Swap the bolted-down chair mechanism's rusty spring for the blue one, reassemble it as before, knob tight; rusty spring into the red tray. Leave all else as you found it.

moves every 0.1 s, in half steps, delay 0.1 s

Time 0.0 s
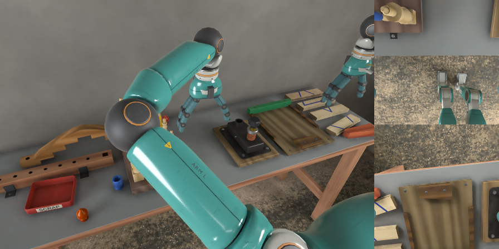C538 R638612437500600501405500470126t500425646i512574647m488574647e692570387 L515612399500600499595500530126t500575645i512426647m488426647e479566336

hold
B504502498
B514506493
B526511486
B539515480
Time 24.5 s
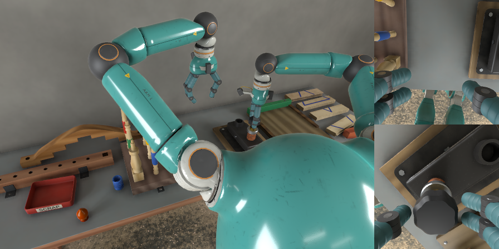C538 R569646449500600500531500595053t500464645i512534646m488534647e644589440 L515612436500600500594500535054t500536646i512465647m488465647e456562392

R500498500500608500500e500478494
R502500499500610500500
R500500500502608499500
R500500500499608498500
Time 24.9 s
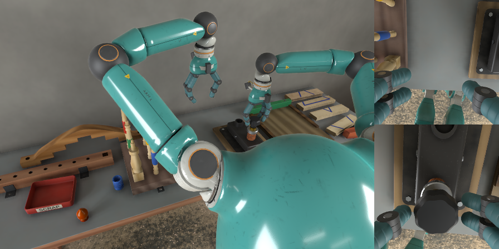C538 R569646449500600501595500532053t500464645i512534646m488534647e643585439 L515612436500600500594500535054t500536646i512465647m488465647e456562392

R500500500500610500500
R500500500500610500500e498482494
R500500500500608500500
R500500500500608500500
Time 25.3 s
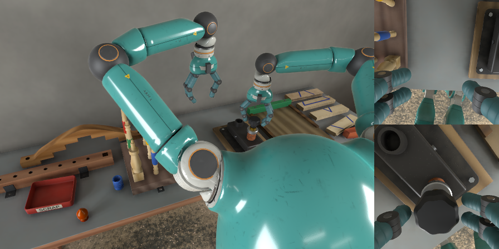C538 R569646449500600500592500461053t500464645i512534646m488534647e643582438 L515612436500600500594500535054t500536646i512465647m488465647e456562392

R500500500500608500500e495480493
R500500500499608498500
R500500500499608498500
R500500500500608500500
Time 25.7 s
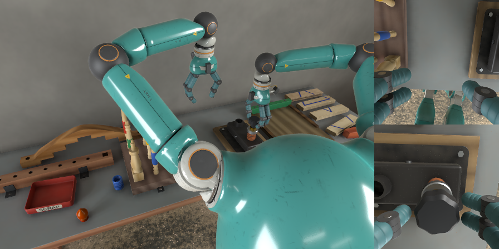C538 R569646449500600500524500403053t500464645i512534646m488534647e642578437 L515612436500600500594500535054t500536646i512465647m488465647e456562392

R502500499502608499500e496476491
R502500499502608499500
R499500498500606500500
R500500500500608500500
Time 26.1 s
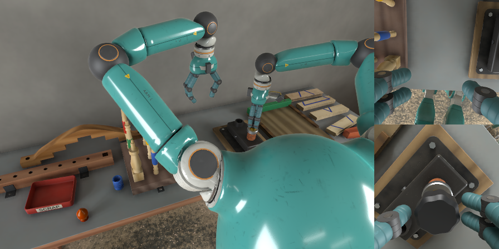C538 R569646448500600500454500411053t500464645i512534646m488534647e641574435 L515612436500600500594500535054t500536646i512465647m488465647e456562392

R500498500500608500500e494476490
R500500500500600500500t500505500i500495500m500495500
R500500500500582500500
R500500500500554500500t500505500m500495500
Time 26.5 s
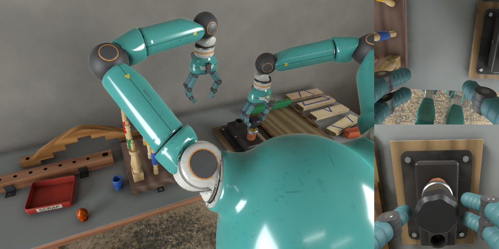C538 R569646448500600500405500468049t500466645i512532646m488532647e640570434 L515612436500600500594500535054t500536646i512465647m488465647e456562392

R500500500500524500500t500505500i500495500m500495500
Rt500505500i500495500m500495500
Rt500506499i500496499m500496499
Rt500519494i500487496m500486496
R500500500500486500500t500530488i500478493m500477492
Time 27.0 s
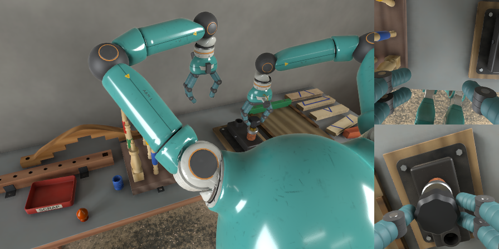C538 R569646448500600500401500485041t500470646i512528647m488528647e640569433 L515612436500600500594500535054t500536646i512465647m488465647e456562392

R500500500500458500500t500530487i500478493m500477492
R500498500500430500500t500530488i500477493m500476492
R500498500500410500500t500529488i500478493e504512505
R500498500500396500500t500528489m500477493
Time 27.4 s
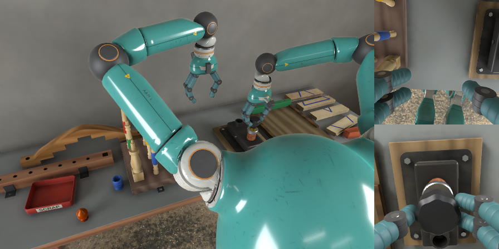C538 R569646448500600500414500448038t500472645i512527646m488527646e641571434 L515612436500600500594500535054t500536646i512465647m488465647e456562392

R500498500500392500500
R500498500500392500500i500479494m500478493
R500498500500392500500
R500498500500392500500e502514506
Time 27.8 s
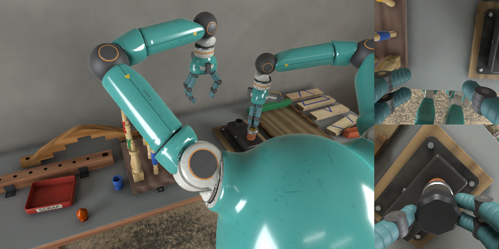C538 R569646449500600500479500402038t500472645i512527646m488527646e642576436 L515612436500600500594500535054t500536646i512465647m488465647e456562392

R500498500500392500500
R500498500500392500500t500527490
R500498500500392500500
R500498500500392500500e503510503
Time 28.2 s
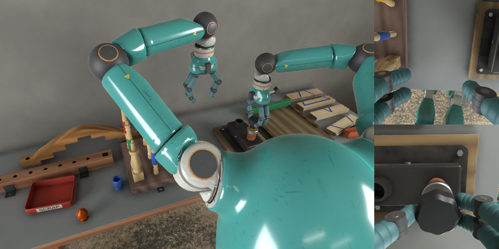C538 R569646449500600500558500418038t500472645i512527646m488527646e642580438 L515612436500600500594500535054t500536646i512465647m488465647e456562392

R502498499500392500500
R502498499500392500500
R502498499500392500500t500526490i500480494m500479494
R502498499500392500500i500481494e502512504
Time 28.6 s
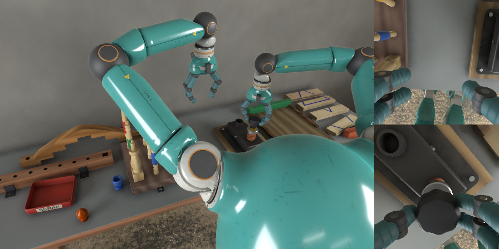C538 R568646449500600501599500486038t500472645i512526646m488527646e643584439 L515612436500600500594500535054t500536646i512465647m488465647e456563392

R501498502498392501500m500480494
R503498501498392501500
R503498501500394500500t500525491
R503498501500392500500e501508502
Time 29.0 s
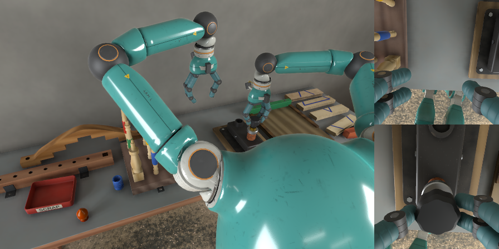C538 R568646448500600500578500563038t500472645i512526646m488527646e643587440 L515612436500600500594500535054t500536646i512465647m488465647e456562392

R503498501500390500500
R503498501500390500500
R503498501498392501500
R501498502498392501500e499510503
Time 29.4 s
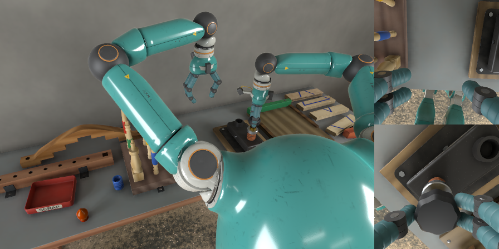C538 R569646448500600500506500600038t500472645i512527646m488527646e643590441 L515612436500600500594500535054t500536646i512465647m488465647e456562392

R501498502500392500500
R503498501500392500500t500525491i500482495m500481494
R503498501498392501500
R501498502498402501500t500513497i500491498m500490498e501508502
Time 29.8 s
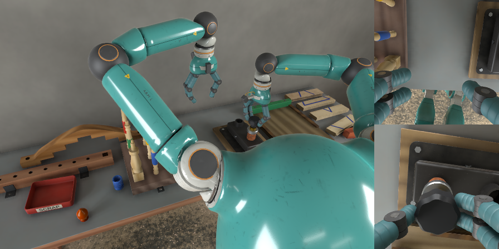C538 R569646448500600500431500572038t500472645i512527646m488527646e644593441 L515612436500600500594500535054t500536646i512465647m488465647e456562392

R501498502500420500500t500499500i500499500m500499500
R501498502500446500500t500498500i500501500m500501500
R501500502500476500500t500497500i500502500m500503500
R500500500500494500500t500497500i500503500m500504500
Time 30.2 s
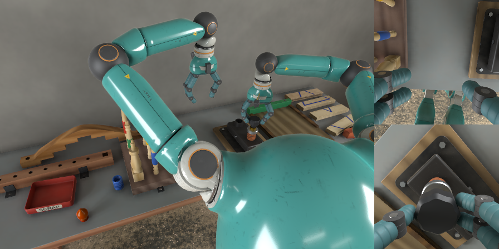C538 R569645448500600500405500530041t500470646i512528647m488528647e643594441 L515612436500600500594500535054t500536646i512465647m488465647e456562392

Rt500495500i500506500m500507500
Rt500496500i500506500m500505500
Ri500504500
R500500500500504500500
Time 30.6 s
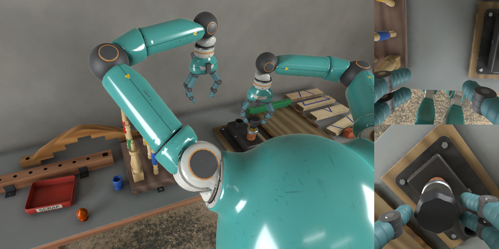C538 R569645448500600500404500527052t500465645i512534647m488534647e643594442 L515612436500600500594500535054t500536646i512465647m488465647e456562392

R500500500500528500500
R500500500500556500500
R500500500500582500500e502488499
R500500500500598500500
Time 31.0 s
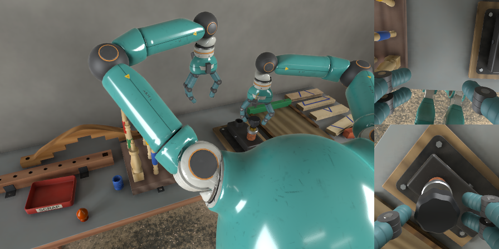C538 R569645448500600500416500555053t500464645i512534647m488534647e644593441 L515612436500600500594500535054t500536646i512465647m488465647e456562392

R502500499500606500500
R502502499500608500500e500484496
R500500500500606500500
R500500500500608500500
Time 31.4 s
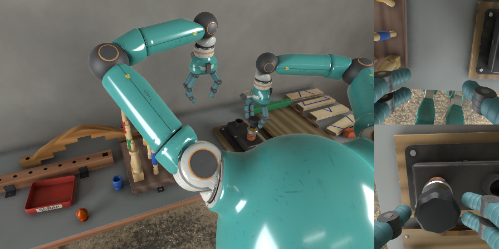C538 R569646448499600500481500598053t500464645i512534647m488534647e644590440 L515612436500600500594500535054t500536646i512465647m488465647e456563392

R500500500500610500500
R500500500499608498500e500482496
R500498500500608500500
R500500500502608499500
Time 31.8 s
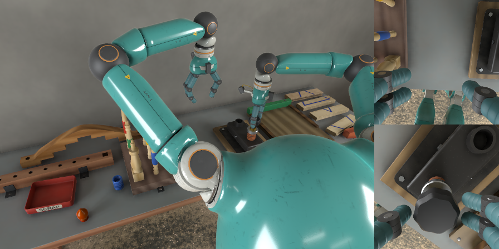C538 R569646448500600500550500586053t500464645i512534647m488534647e644588440 L515612436500600500594500535054t500536646i512465647m488465647e456563392

R500500500500608500500e494482496
R498500501500608500500
R500500500500608500500
R500502500500610500500
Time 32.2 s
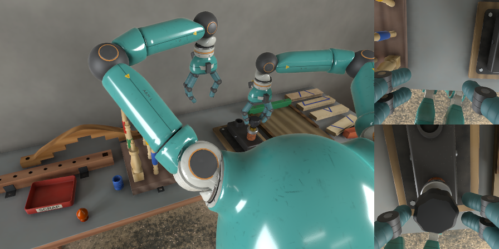C538 R569645448500600500599500512053t500464645i512534647m488534647e643584439 L515612436500600500594500535054t500536646i512465647m488465647e456562392

R500500500500608500500e493480494
R500500500500608500500
R500500500500610500500
R500500500499610498500
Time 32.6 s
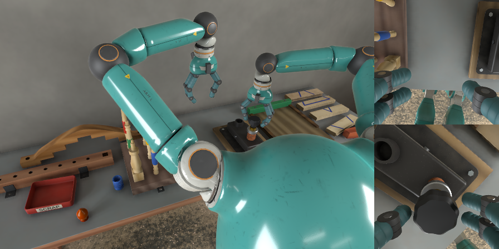C538 R569646448500600500576500435053t500464645i512534647m488534647e643580438 L515612436500600500594500535054t500536646i512465647m488465647e456562392

R500500500499608498500e492476492
R500500500502606499500
R500500500502608499500
R500500500500608500500
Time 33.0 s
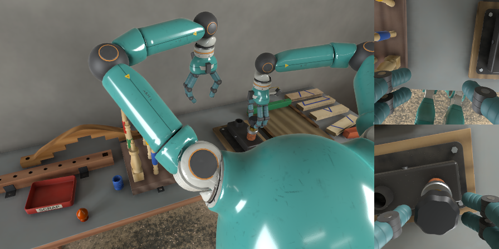C538 R569646448501600500504500400053t500464645i512534647m488534647e642576436 L515612436500600500594500535054t500536646i512465647m488465647e456562392

R500500500500608500500
R500500500500608500500e494478492
R500500500500608500500
R500500500500604500500t500504500i500496500m500496500
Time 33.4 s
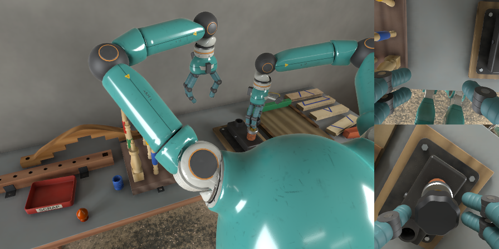C538 R569646448500600500437500422053t500464645i512534647m488534647e641573435 L515612436500600500594500535054t500536646i512465647m488465647e456562392

R500500500500590500500t500505500i500495500m500495500
R500500500500570500500t500505500i500495500m500495500
R500500500500538500500t500505500i500495500m500495500
R500500500500512500500t500505500i500495500m500495500
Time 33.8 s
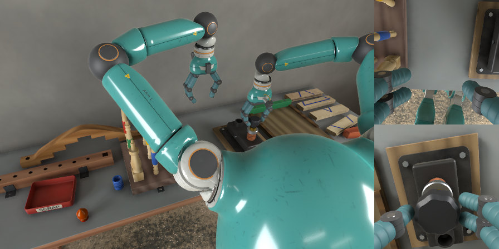C538 R569646448500600500402500482044t500469646i512530647m488530647e640569434 L515612436500600500594500535054t500536646i512465647m488465647e456562392

Rt500505499i500496499m500496499
Rt500518494i500487496m500486496
R500500500500494500500t500529488i500478493m500477492
R500498500500472500500t500530487i500478493m500476492e499498498
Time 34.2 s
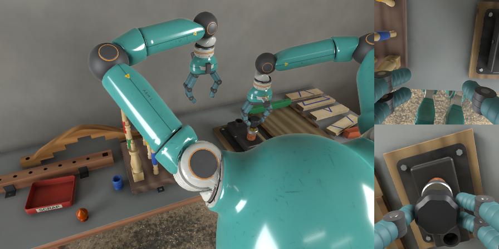C538 R569646448500600500401500484040t500471645i512528646m488528647e640569434 L515612436500600500594500535054t500536646i512465647m488465647e456562392

R500498500500446500500t500530488i500477493
R500498500500420500500
R500496500500402500500t500529489i500478493
R500496500500392500500t500528489
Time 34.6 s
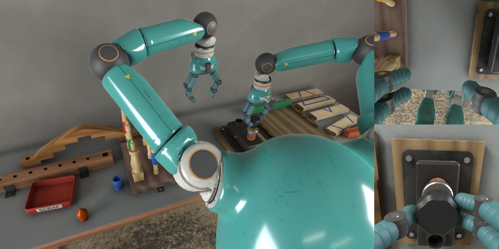C538 R569646449500600500420500440038t500472645i512527646m488527646e641572435 L515612436500600500594500535054t500536646i512465647m488465647e456562392

R500496500500390500500m500477493e503516507
R500496500500390500500
R500496500500394500500t500527489
R500496500500392500500m500478493
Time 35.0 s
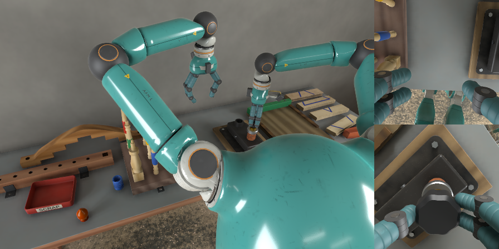C538 R569646449500600500479500402038t500472645i512527646m488527646e642576436 L515612436500600500594500535054t500536646i512465647m488465647e456562391

R500496500500392500500e504514505
R502496499500390500500
R502494499500392500500t500527490i500479494
R502494499500392500500e503510503
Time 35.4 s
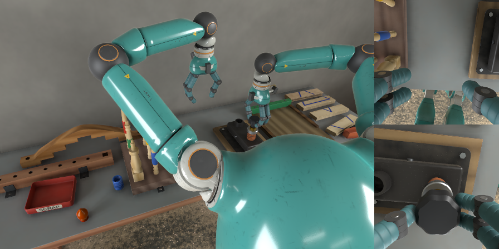C538 R568646449501600500566500425038t500472645i512527646m488527646e642581438 L515612436500600500594500535054t500536646i512465647m488465647e456562392

R500494500501392502500
R500494500501394502500
R501494502500390500500
R501494502500392500500t500526490i500480494m500480494e503506501
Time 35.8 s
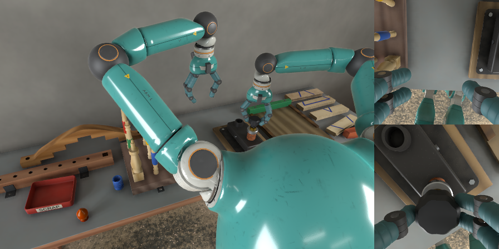C538 R568646448500600501600500497038t500472645i512527646m488527646e643585439 L515612436500600500594500535054t500536646i512465647m488465647e456562392

R501494502500392500500i500481494
R501494502500392500500t500525491
R501494502498392501500
R501492502498392501500i500482494m500481494
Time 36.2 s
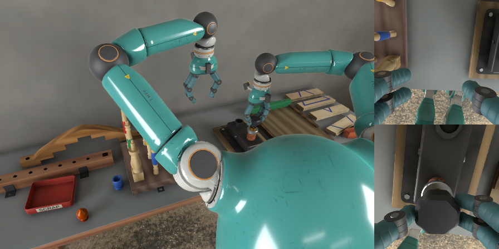C538 R569646448500600500570500572038t500472645i512527646m488527646e643588440 L515612436500600500594500535054t500536646i512465647m488465647e456562392

R500492500501392502500e501508502
R500492500501394502500e503506501
R500492500500392500500e499510503
R500492500500392500500e501508502
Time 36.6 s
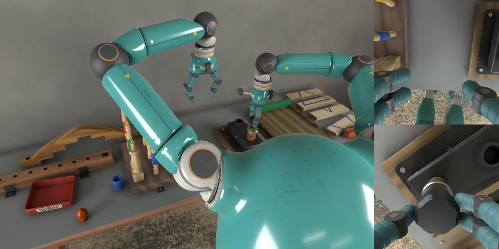C538 R569645448500600500506500600038t500472645i512527646m488527646e644590441 L515612436500600500594500535054t500536646i512465647m488465647e456562391

R500492500498392501500e501508502
R500492500498392501500e499508503
R500492500500396500500
R500492500500410500500
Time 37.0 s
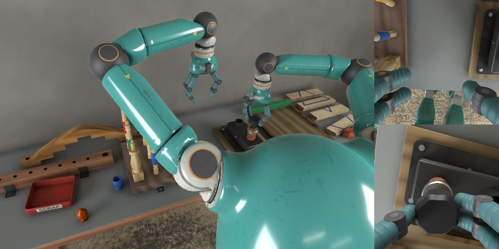C538 R569645448500600499424500565038t500472645i512527646m488527646e643593441 L515611436500600500594500535054t500536646i512465647m488465647e456562391

R500492500500430500500
R500492500500460500500
R500492500500486500500
hold
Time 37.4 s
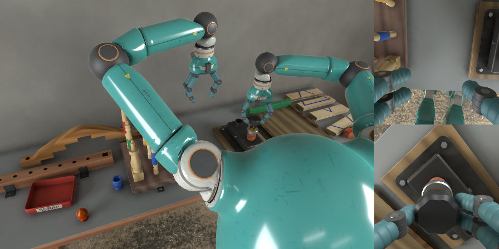C538 R569645448500600500404500528038t500472645i512527646m488527646e643595442 L515612436500600500594500535054t500536646i512465647m488465647e456562392

hold
R500500500500500500500
hold
hold
hold
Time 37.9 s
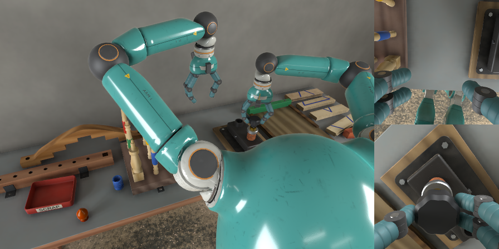C538 R569646448500600500404500527038t500472645i512527646m488527646e643595442 L515612436500600500594500535054t500536646i512465647m488465647e456562392

R500494500500502500500t500521493i500485496m500484496
R500490500500504500500t500509498i500494499m500493499
R500490500500506500500t500499500i500501500m500501500
R500492500502510499500t500498500i500502500m500502500
R500494500502530499500t500497500i500503500m500503500
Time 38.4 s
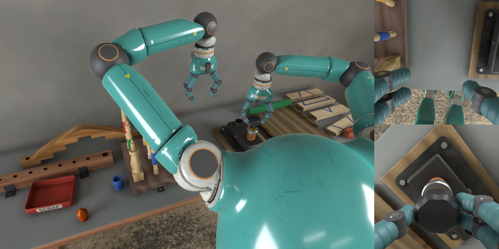C538 R569645448499600499404500529040t500471646i512528647m488528647e643595442 L515612436500600500594500535054t500536646i512465647m488465647e456562392

R501500497499554498500t500497500i500503500m500504500
R499502498499580498500t500495500i500505500m500505500
R500502500500598500500t500496500m500505500e502488499
R500502500500606500500
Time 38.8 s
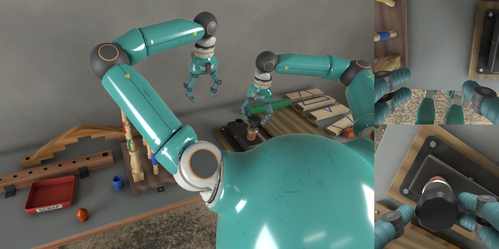C538 R569644448500600500429500571049t500466646i512532647m488532647e643593441 L515612436500600500594500535054t500536646i512465647m488465647e456562392

R502500499500608500500i500502500
R500500500500608500500e500482496
R500500500500608500500
R500500500500608500500
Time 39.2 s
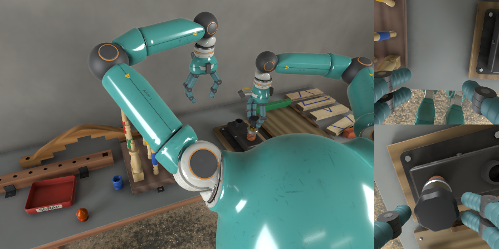C538 R569644448500600500494500600053t500464646i512534647m488535647e643590441 L515612436500600500594500535054t500536646i512465647m488465647e456562392

R500502500500608500500
R500500500502608499500e502482495
R500500500502608499500
R500500500500608500500
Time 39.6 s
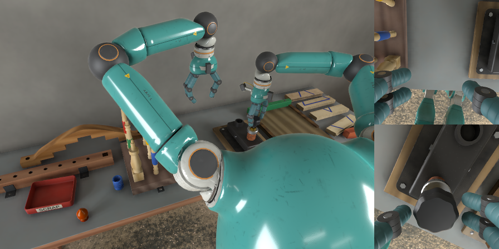C538 R569645448500600500568500573053t500464646i512534647m488535647e643588440 L515612436500600500594500535054t500536646i512465647m488465647e456562392

R500500500500608500500e500484496
R500500500500608500500
R499500498500606500500
R500502500500606500500e498482494
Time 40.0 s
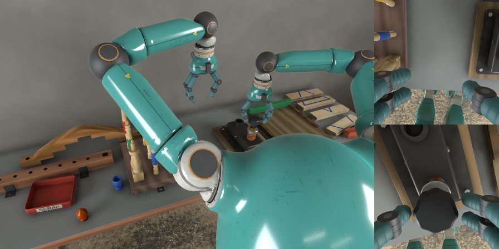C538 R569645448500600500600500499053t500464646i512534647m488535647e643584439 L515612436500600500594500535054t500536646i512465647m488465647e456562392

R500500500500608500500
R500498500500608500500
R500500500499608498500
R500500500500608500500e495480493
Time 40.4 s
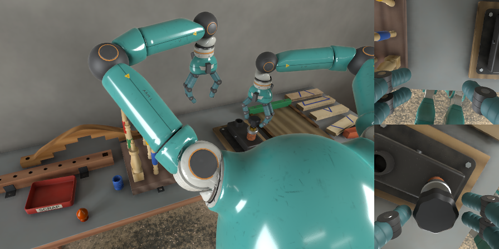C538 R569645448500600500568500427053t500464646i512534647m488535647e643581438 L515612436500600500594500535054t500536646i512465647m488465647e456562392

R500500500502606499500
R500500500500608500500
R500502500500608500500
R500500500499608498500e494478492
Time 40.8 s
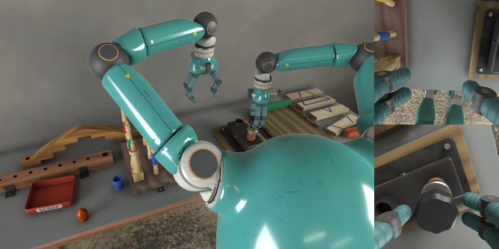C538 R569645448500600500483500401053t500464646i512534647m488535647e642576436 L515612436500600500594500535054t500536646i512465647m488465647e456562392

R499500498500608500500
R500500500500608500500
R500500500500604500500t500504500i500496500m500495500
R500500500500588500500t500505500i500495500e490478491
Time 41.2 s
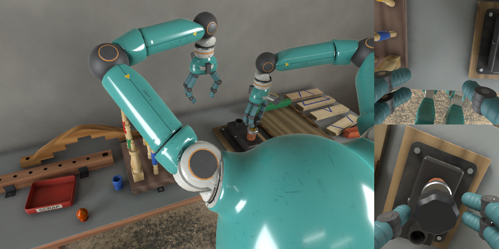C538 R569645448500600500416500445053t500464646i512534647m488535647e641572435 L515612436500600500594500535054t500536646i512465647m488465647e456562392

R500500500500568500500t500505500i500495500m500495500
R500500500500540500500t500505500i500495500m500494500
R500500500t500505500i500495500m500494500
Rt500503499i500498499m500497499
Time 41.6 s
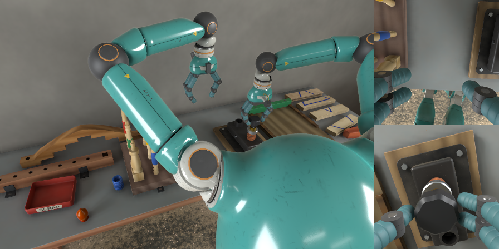C538 R569645448500600500401500484043t500469646i512529647m488529647e640569433 L515612436500600500594500535054t500536646i512465647m488465647e456562392

Rt500515495i500489497m500489496
R500500500500494500500t500527490i500480494m500480493
R500500500500472500500t500531487i500477492m500477492
R500498500500446500500t500531487i500476492m500476492
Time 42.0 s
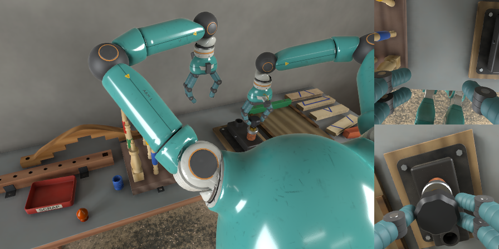C538 R569645448500600500402500483038t500471645i512527646m488527646e640570434 L515612436500600500594500535054t500536646i512465647m488465647e456562392

R500498500500420500500i500477492
R500498500500400500500t500529488i500478493
R500496500500394500500t500529489m500477493
R500496500500390500500e502514506
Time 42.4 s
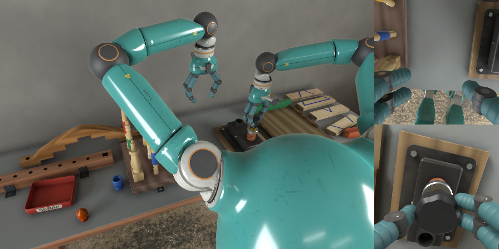C538 R569645448500600500426500433037t500472645i512526646m488527646e642573435 L515612436500600500594500535054t500536646i512465647m488465647e456562392

R500496500500392500500
R500496500500392500500t500527489i500479493
R499496498500390500500
R500498500500392500500t500526490i500480494m500478493e502514506
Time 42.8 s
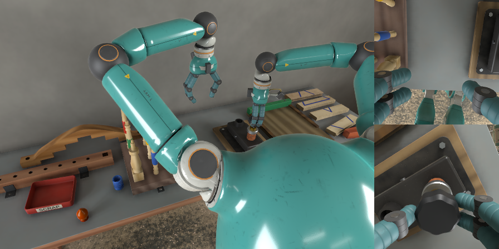C538 R569645449500600500510500400038t500472645i512527646m488527646e643578437 L515612436500600500594500535054t500536646i512465647m488465647e456562392

R500500500498392501500
R500500500498392501500
R500502500500390500500e504516505
R500500500500390500500
